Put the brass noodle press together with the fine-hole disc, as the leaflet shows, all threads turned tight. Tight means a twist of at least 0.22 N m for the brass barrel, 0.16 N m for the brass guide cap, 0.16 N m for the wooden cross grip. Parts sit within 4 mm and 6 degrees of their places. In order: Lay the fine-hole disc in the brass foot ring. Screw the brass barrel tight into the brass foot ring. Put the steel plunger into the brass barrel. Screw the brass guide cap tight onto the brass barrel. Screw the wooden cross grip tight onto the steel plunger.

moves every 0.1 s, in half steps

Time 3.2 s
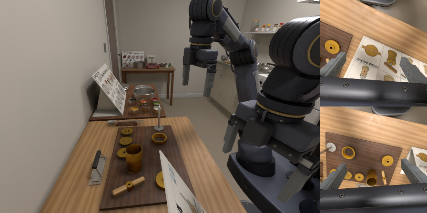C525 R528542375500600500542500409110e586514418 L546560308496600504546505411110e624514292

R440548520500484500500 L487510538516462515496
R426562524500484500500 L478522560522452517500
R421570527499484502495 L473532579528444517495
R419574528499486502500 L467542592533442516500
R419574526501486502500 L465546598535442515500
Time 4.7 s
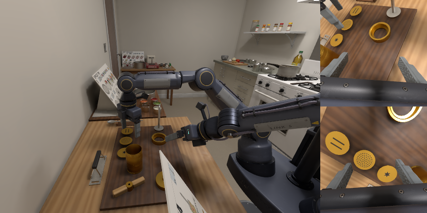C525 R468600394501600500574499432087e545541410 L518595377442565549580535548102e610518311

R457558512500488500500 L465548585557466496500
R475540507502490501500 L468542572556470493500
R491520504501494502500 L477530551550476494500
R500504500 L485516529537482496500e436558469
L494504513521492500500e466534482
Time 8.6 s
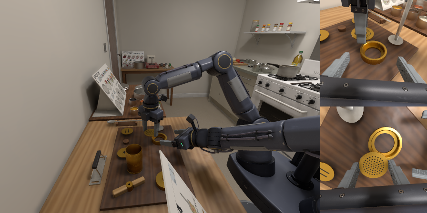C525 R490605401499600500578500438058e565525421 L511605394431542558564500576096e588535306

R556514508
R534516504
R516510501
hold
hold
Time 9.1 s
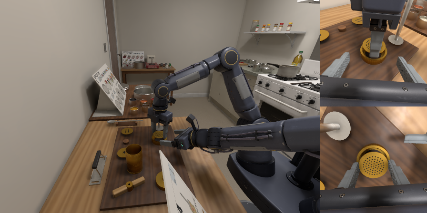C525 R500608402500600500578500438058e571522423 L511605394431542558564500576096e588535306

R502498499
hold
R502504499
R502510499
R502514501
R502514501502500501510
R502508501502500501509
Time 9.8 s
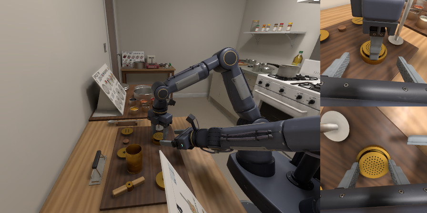C525 R500611402500600500578500438058e570523423 L511605394431542558564500576096e588535306

hold
hold
hold
hold
hold
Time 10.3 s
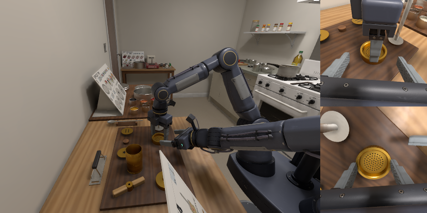C525 R500612403500600501578500438067e570523423 L511605394431542558564500576096e588535306

hold
R500478494500492500500
R496458486500484500507
R485440466500472500500
R475436445500462500511
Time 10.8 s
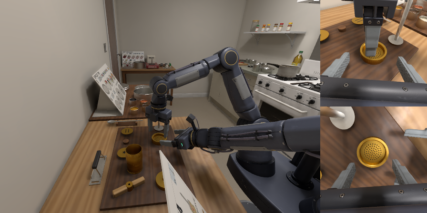C525 R499605399500600500585500447074e570522422 L511605394431542558564500576096e588535306

R463436427500458500500
R460440417500458500503
R455446412500456500500
R453454411500456500504
R452464407500454500500
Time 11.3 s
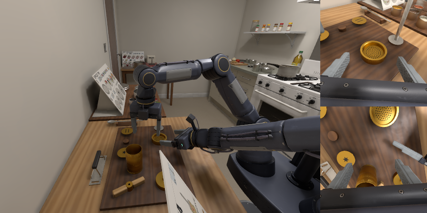C525 R486589376501600500599499488085e558528412 L511605394431542558564500577096e588535306

R454474407499452502505
R460490422499456502500
R470504439500462500500
R482518461500470500500
R491522481499480502500
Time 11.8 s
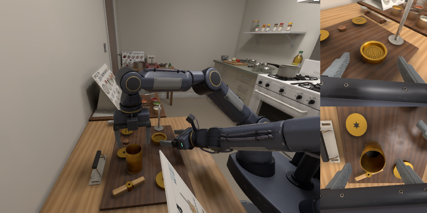C525 R478588360501600501598499521090e546539397 L511605394431542558564500576096e588535306

R498514493499490502500
R501504496500498500503
R502500499500500500500
hold
hold
hold
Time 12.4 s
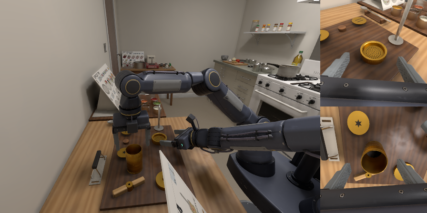C525 R477591359500600500597500526093e545540397 L511605394431542558564500576096e588535306

hold
R504512499500500500495 L491512508
R504526499 L482526518
R504532499 L476534524
R504528499 L474532526
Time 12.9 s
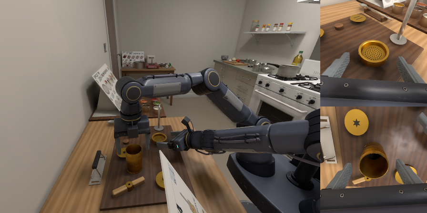C525 R477596359501600500597499526088e545540398 L506611398431543558564500577096e584539309

R504516499499500502495 L474524526
L474514524
R504496499500500500495 L477508520
L480506517500500500460
R502498499500500500495 L488500511500500500460
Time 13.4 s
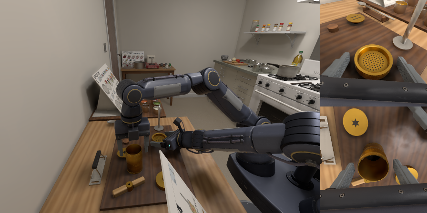C525 R478597359500600500597500526073e545540399 L500615403431543558564500576096e579546316

R502500499 L496498505500500500460
R502500499500500500495
hold
R502498501500500500495 L502498499499500502460
L502498499500500500460
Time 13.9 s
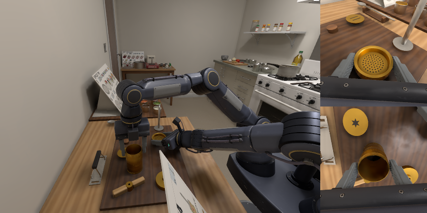C525 R477598359501600500597500526063e545540399 L499614404431543558564500576074e579546317

R502498499500500500495 L502498499500500500490
L502498499500500500490
R504498499502500501495 L502498499499500502490
hold
hold
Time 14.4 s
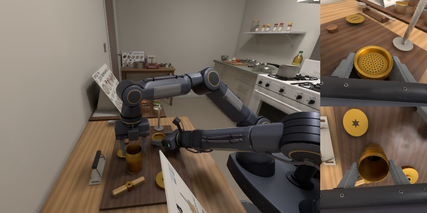C525 R477598359500600501597500526060e545540398 L499614404431543558564500576074e579546317

R502498499 L502498499500500500500
hold
hold
R504478499499496502500
R507454504499488502500
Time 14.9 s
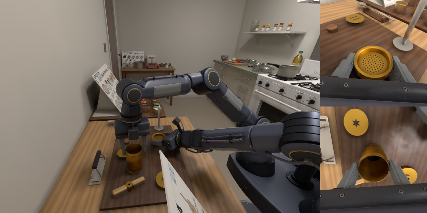C525 R478595359500600500596500528060e545540398 L499614404431543558564500576074e579546317

R516432523500472500500
R526420545500454500500
R539426568500442500500e533466560
R547442581500440500500e541462573
R552458592500436500500
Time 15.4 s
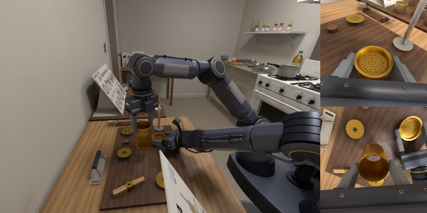C525 R486579375500600500574500567060e553532410 L499614404431543558564500576074e579546317

R554472593500436500500
R555490595500434500500
R554508593500434500500
R547530582500436500500
R538544563501442498500
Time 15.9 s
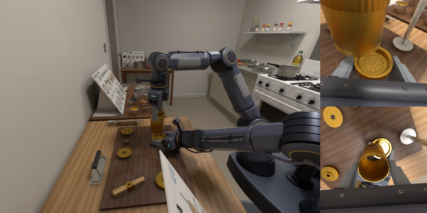C525 R499582399500600500524500597060e571523427 L499614404431543558564500577074e579546317

R523546536501460498500
R512538516500474500500
R507520504
hold
hold
hold
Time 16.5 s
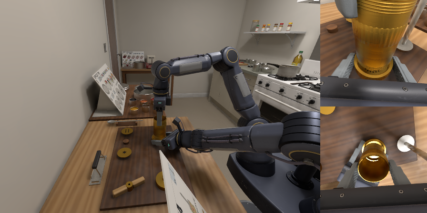C525 R501589402500600500508500600060e574523430 L499614404431543558564500576074e579546317

R502506501
R502516501
R502518501
R502514501
R502512501
